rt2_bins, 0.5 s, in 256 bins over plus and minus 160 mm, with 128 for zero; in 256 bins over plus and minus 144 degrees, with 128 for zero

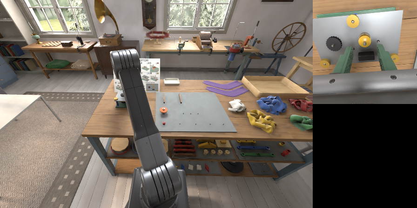R 706 230 149, 0 0 -100, 2 -100 0, 45. Base. Head 3 41. Camera -84 5 679, 75 3 -66, 5 -100 0

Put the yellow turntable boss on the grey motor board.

0 128 128 92 128 128 128 151 128 128 128 128 128
